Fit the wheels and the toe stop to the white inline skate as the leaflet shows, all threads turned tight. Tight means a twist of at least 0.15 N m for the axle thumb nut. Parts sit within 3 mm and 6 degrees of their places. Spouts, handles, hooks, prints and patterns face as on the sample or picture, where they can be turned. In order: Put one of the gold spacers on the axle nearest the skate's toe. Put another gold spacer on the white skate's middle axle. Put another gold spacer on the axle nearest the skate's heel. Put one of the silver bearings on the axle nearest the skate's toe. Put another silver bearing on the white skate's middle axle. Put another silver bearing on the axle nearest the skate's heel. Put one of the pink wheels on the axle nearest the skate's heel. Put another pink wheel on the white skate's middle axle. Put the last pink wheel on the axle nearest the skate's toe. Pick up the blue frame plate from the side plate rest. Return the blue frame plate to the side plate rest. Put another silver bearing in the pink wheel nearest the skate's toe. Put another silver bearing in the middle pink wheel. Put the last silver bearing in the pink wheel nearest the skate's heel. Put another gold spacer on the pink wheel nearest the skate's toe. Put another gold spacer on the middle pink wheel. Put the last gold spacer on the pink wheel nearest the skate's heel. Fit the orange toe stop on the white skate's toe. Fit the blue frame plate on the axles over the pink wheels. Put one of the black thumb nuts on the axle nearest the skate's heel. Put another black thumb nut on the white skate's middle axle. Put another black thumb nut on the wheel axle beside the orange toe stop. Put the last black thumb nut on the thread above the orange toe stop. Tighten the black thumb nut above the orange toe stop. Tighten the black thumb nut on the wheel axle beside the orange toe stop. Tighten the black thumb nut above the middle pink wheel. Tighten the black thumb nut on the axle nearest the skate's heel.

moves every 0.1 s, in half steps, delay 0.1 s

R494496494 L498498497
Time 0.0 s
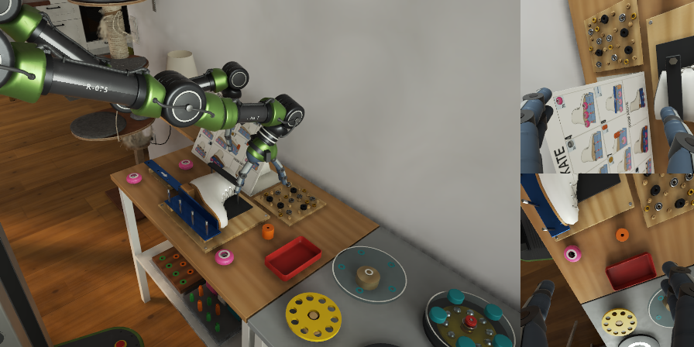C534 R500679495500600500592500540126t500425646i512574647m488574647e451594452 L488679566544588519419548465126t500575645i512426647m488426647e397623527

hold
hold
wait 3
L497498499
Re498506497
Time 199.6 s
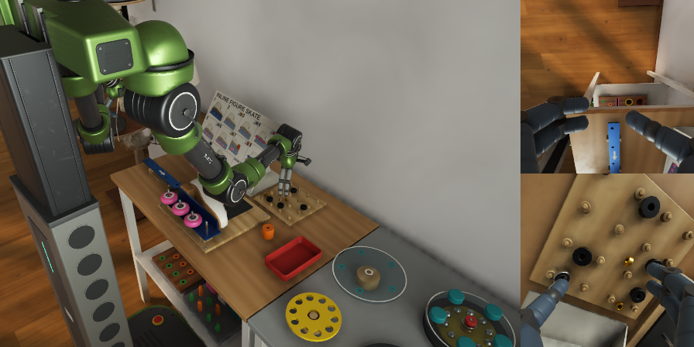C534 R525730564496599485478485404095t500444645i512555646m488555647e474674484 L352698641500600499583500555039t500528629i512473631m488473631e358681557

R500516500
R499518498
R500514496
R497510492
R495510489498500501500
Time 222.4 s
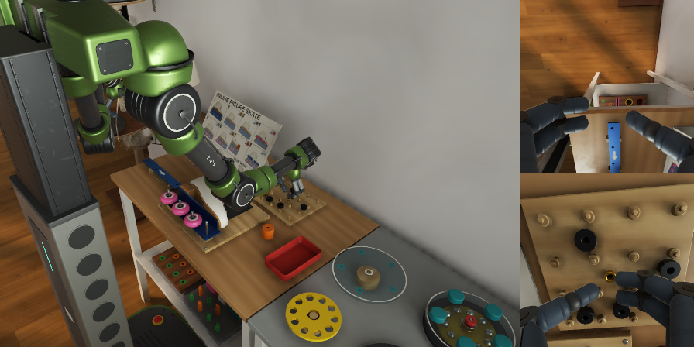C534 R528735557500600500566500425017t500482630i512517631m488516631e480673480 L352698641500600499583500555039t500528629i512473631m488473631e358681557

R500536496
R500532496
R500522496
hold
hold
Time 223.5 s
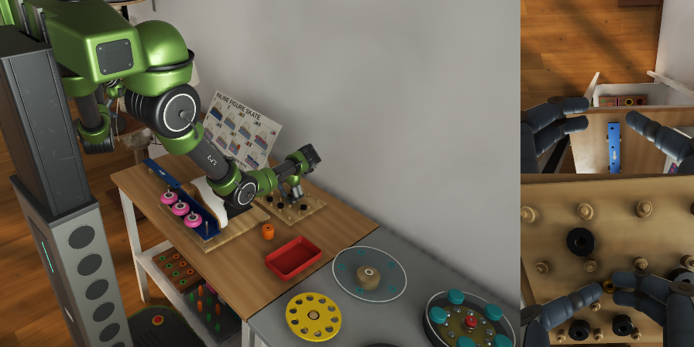C534 R528741557499600500569501427008t500487630i512512631m488512631e481673481 L352698641500600499583500555039t500528629i512473631m488473631e358681557

Rt500505500i500495500m500495500
Rt500501499i500499499m500499499
Rt500502498i500498498m500498498
Rt500503497m500497497
hold
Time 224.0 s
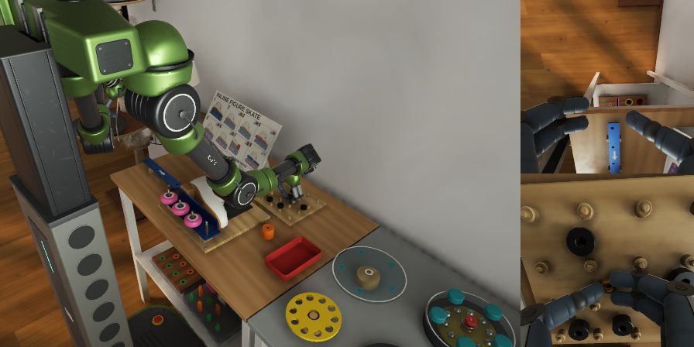C534 R528741557499600500569501427005t500488629i512511631m488510631e481673481 L352698641500600499583500555039t500528629i512473631m488473631e358681557

R499500498
hold
hold
R499492498
R501484497
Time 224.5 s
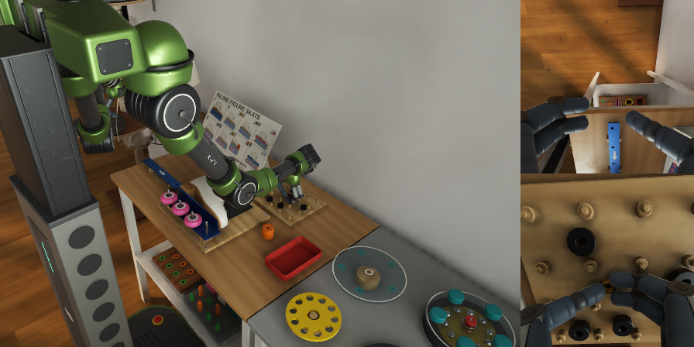C534 R527741557499600500569501427004t500489629i512511631m488510631e481673481 L352698641500600499583500555039t500528629i512473631m488473631e358681557

R501474497
R501470497i500498499
Rm500499500
R499486498
Ri500497499m500500501
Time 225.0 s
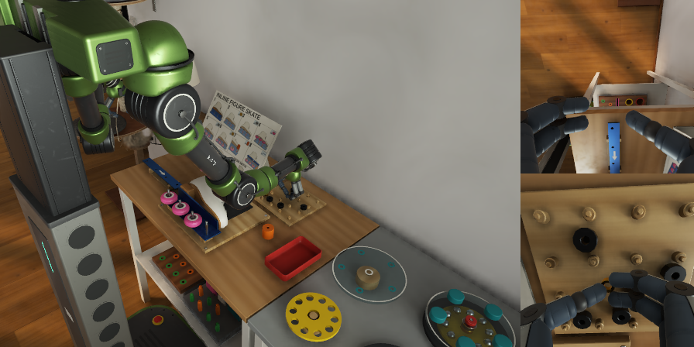C534 R528737557500600500569501427001t500490628i512510630m488508629e481673481 L352698641500600499583500555039t500528629i512473631m488473631e358681557

Rt500502500
R501498497
Rt500502499
Rt500503499m500499500
Rt500502499m500500501
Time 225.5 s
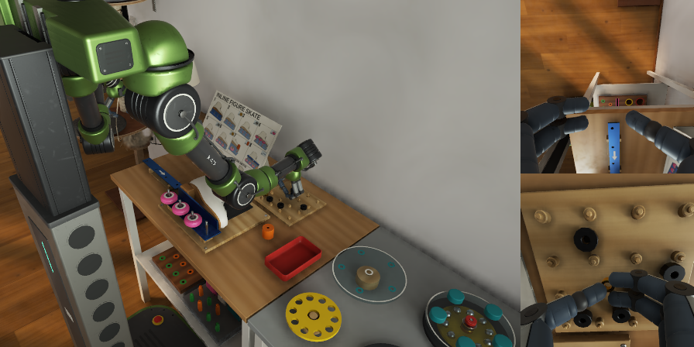C534 R528736557499600500569501427001t500491629i512510631m488507630e481673481 L352698641500600499583500555039t500528629i512473631m488473631e358681557

R501498497
hold
Rm500500499
hold
hold
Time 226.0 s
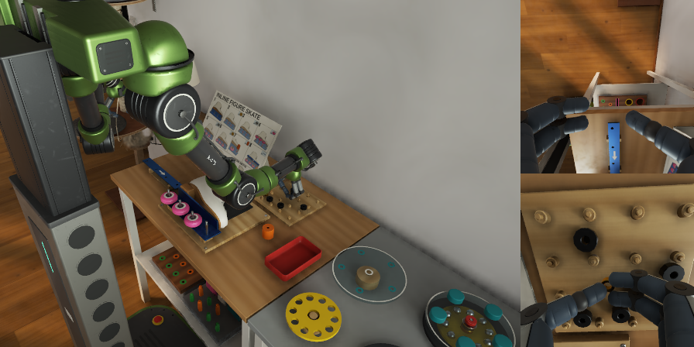C534 R528736557499600500569501427001t500491629i512510631m488507630e481673481 L352698641500600499583500555039t500528629i512473631m488473631e358681557

R500476496
R499450494
R491412486
R479386473499502498500
R458384448
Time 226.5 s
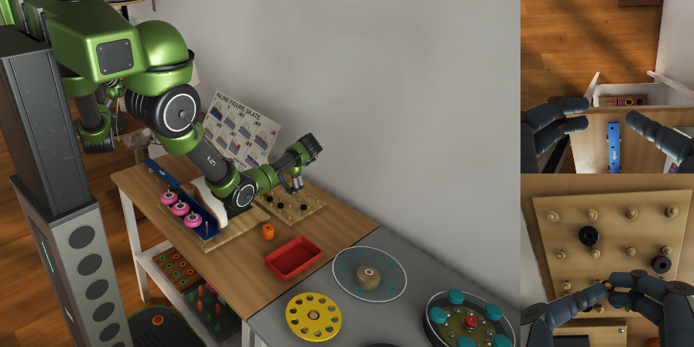C534 R527725555500600500569500427001t500491629i512510631m488508630e479674479 L352698641500600499583500555039t500528629i512473631m488473631e358681557

R437398422499504498500t500503498i500496498m500499500
R416426399500504500500
R402450385498506501500
R391466382
R384474384498506501500
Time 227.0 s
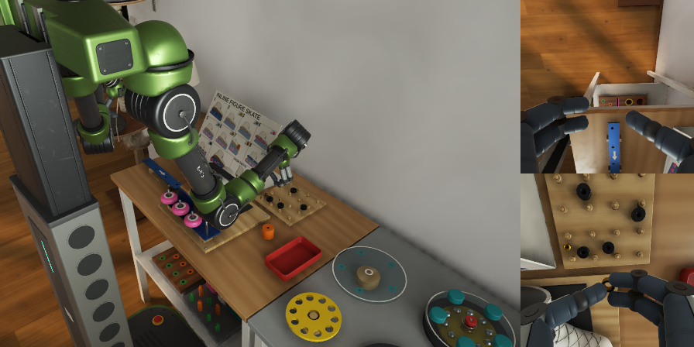C534 R513711540501600500567500425001t500491629i512510631m488507630e470682469 L352698641500600499583500555039t500528629i512473631m488473631e358681557

R377478391499506503500
R370480398499506503500
R363482409499506503500
R357482419498506501500
R351480433498506501500
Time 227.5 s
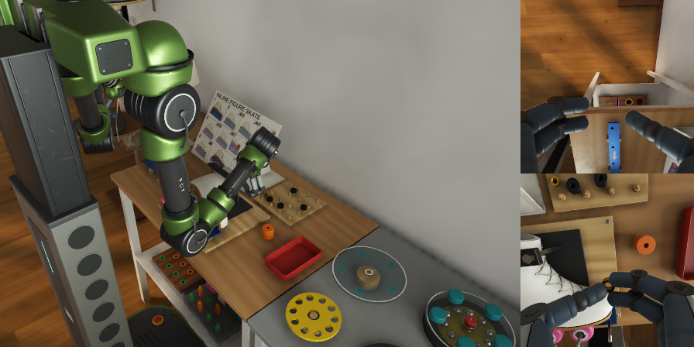C534 R488707519501600500564500423001t500491629i512510631m488507630e450688448 L352698641500600499583500555039t500528629i512473631m488473631e358681557

R348480442500506500500
R345482453501506502500
R347488459501506502500
R360516469501506502500
R383548475
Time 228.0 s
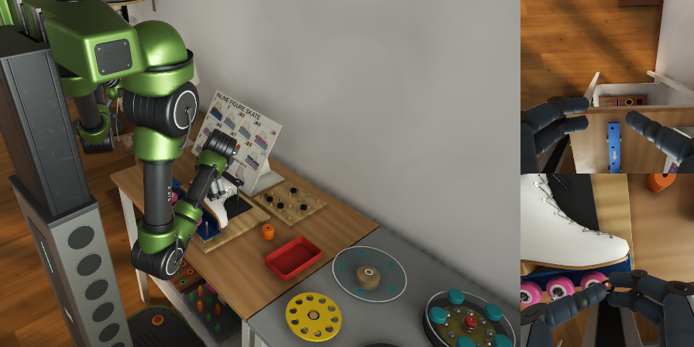C534 R455704509501600500560499420001t500491628i512510631m488507630e438685422 L352698641500600499583500555039t500528629i512473631m488473631e358681557

R420566482
R455566488501502502500
R481546493
hold
hold
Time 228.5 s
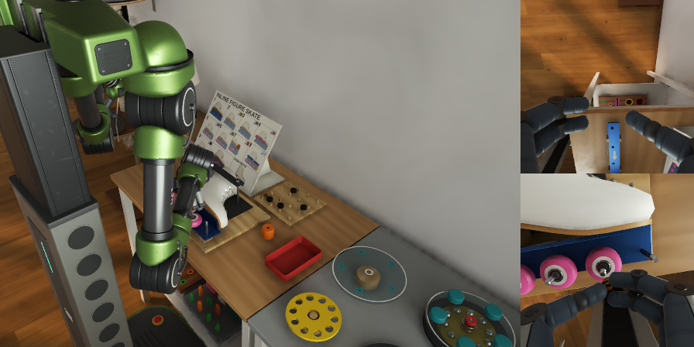C534 R444714507501600500559500419001t500491628i512510631m488507630e440682411 L352698641500600499583500555039t500528629i512473631m488473631e358681557

Rm500501501
hold
hold
R499508506
R497516511
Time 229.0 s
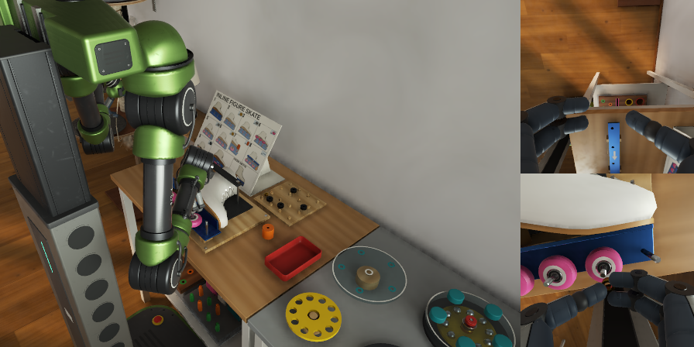C534 R444715507500600500559500419001t500491628i512510631m488507630e440682410 L352698641500600499583500555039t500528629i512473631m488473631e358681557

R499522513
R500522507
R501522502
R501526497
R501534497
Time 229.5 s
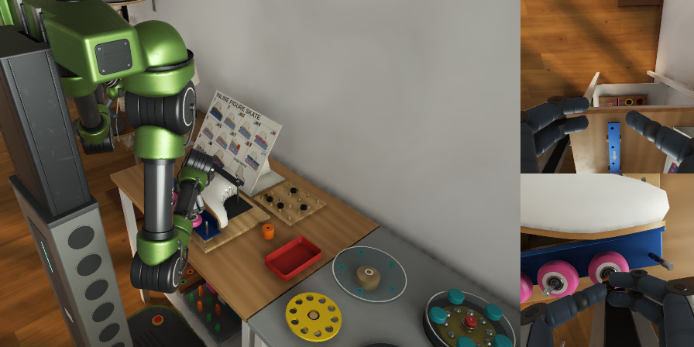C534 R444719509500600500559500419001t500491628i512510631m488507630e441682411 L352698641500600499583500555039t500528629i512473631m488473631e358681557

R499536498
R500530496
hold
hold
R501504497
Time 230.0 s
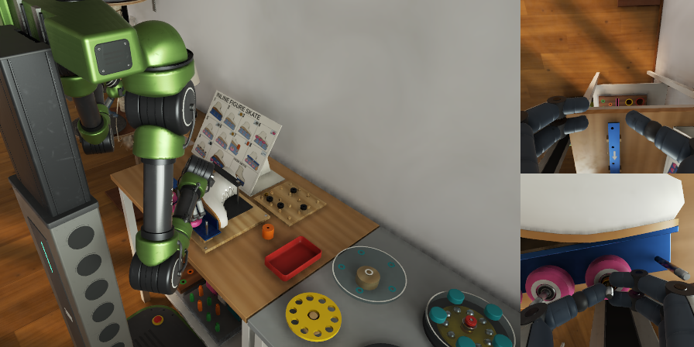C534 R444724509500600500559500419001t500491628i512511631m488508631e441682410 L352698641500600499583500555039t500528629i512473631m488473631e358681557

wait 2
R501502497t500501500i500498499
R501498497t500500501i500499500
R501484497t500498500i500502500m500502500
R501464497t500497500i500503500m500503500
R501436497498500501500t500496500i500505500m500505500
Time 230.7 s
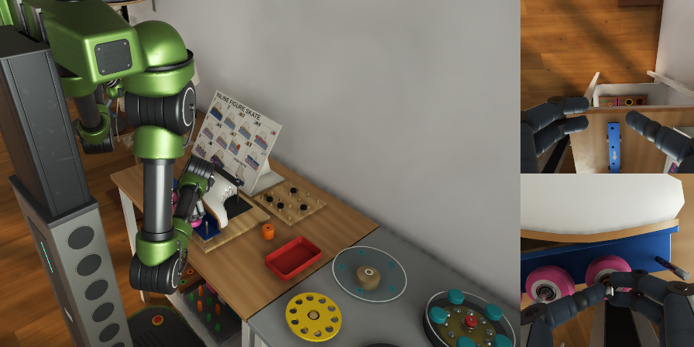C534 R444724509500600500559500419002t500490628i512511631m488508631e441682410 L352698641500600499583500555039t500528629i512473631m488473631e358681557

R501410497497500502500t500495500m500507500
R508382502492500503500t500496501
R521362511490500504500t500497501
R552366526491500501500t500498501i500500499
R586388543496500498500
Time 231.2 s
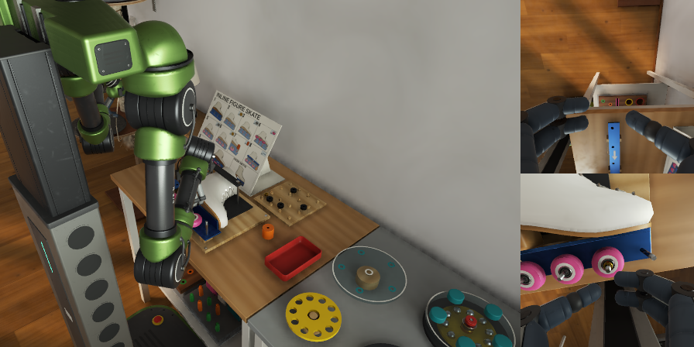C534 R445706510499600497559498419014t500485629i512516631m488516631e441685419 L352698641500600499583500555039t500528629i512473631m488473631e358681557

R617430559502500496500
R638470569506498499500t500499500
R649502572507496500500
R655518570507494500500
R656528568503492498500
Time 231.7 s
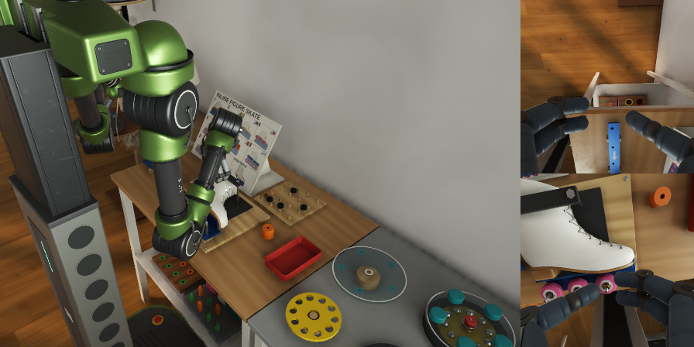C534 R466692521499600498559499419016t500483629i512516630m488516631e447688446 L352698641500600499583500555039t500528629i512473631m488473631e358681557

R655534566502488496500
R654542564505484492500
R653548560504478488500
R652556551507474484500
R651564545507468481500
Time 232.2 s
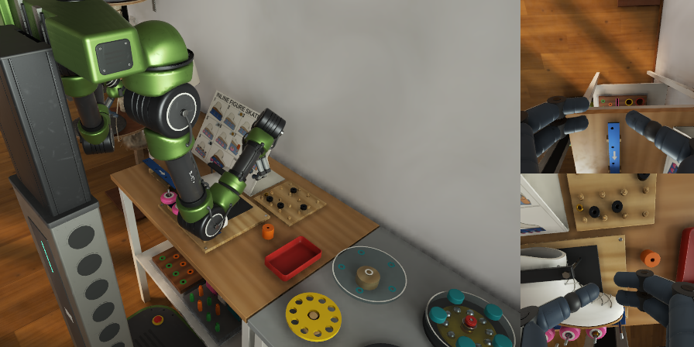C534 R498700535501600500566499425016t500483629i512516630m488516631e461685462 L352698641500600499583500555039t500528629i512473631m488473631e358681557

R647576538506460480500
R641584532507448477500
R629588528506426472500
R610584525507406465500
R580572523505390459500
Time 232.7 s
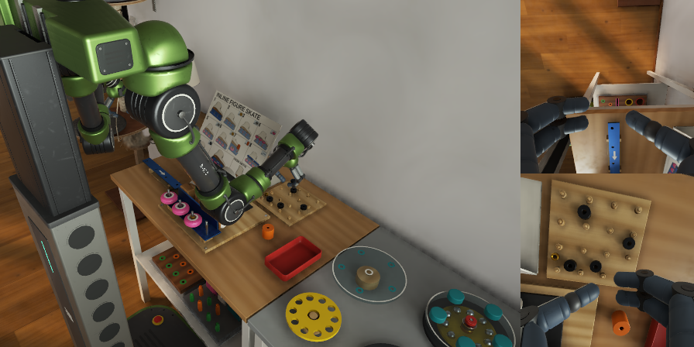C534 R527714543514599506585492448016t500483629i512516630m488516631e475679472 L352698641500600499583500555039t500528629i512473631m488473631e358681557

R550558520504382453500
R523542518500380451500
R505530516494380449500
R492520514488382451500
R483514515479384454500
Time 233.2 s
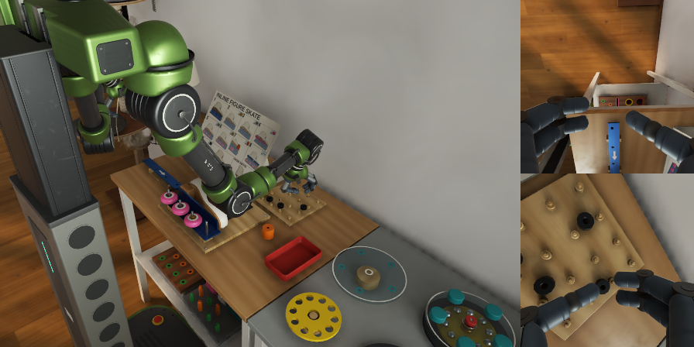C534 R539726548531591526591463521016t500483629i512516630m488516631e477677476 L352698641500600499583500555039t500528629i512473631m488473631e358681557

R476510515469386458500
R471506514458388463500
R465502512453388470500
R464498513448386478500
R464498513447384486500
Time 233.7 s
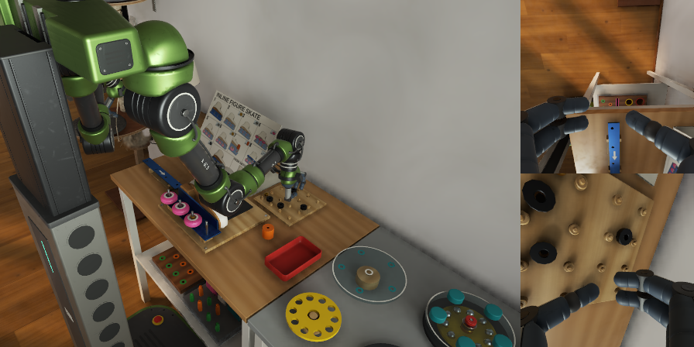C534 R535728552532589533535456583016t500483629i512516630m488516631e472677478 L352698641500600499583500555039t500528629i512473631m488473631e358681557

R464498513445382492500
R464498513447382498500
R464498513449380501500
R462498512454378503500
R462498512461376501500
